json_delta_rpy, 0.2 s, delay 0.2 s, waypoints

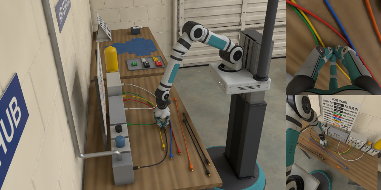R 538 126 18, -1 -14 -99, 8 99 -14, 9, tips 0 -12 147, 11 -3 147, 7 10 147, -8 10 147, -11 -4 147. Base. Camera 804 1659 1118, -9 -87 -49, -99 13 -5

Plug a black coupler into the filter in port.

{"arm": {"position": {"x": 0.6, "y": 5.0, "z": 20.0}, "rotation": {"roll": 0.0, "pitch": -0.1, "yaw": 0.0}, "grip": 0.11, "thumb": {"thumb_x": 0.0, "thumb_y": -5.7, "thumb_z": -0.9}, "index": {"index_x": 6.6, "index_y": -2.6, "index_z": -1.0}, "middle": {"middle_x": 4.1, "middle_y": 4.5, "middle_z": -1.0}, "ring": {"ring_x": -3.0, "ring_y": 4.5, "ring_z": -1.0}, "little": {"little_x": -6.1, "little_y": -2.0, "little_z": -1.0}}, "base": {"forward": 0.2, "left": 0.0, "turn_left": 0.0}}
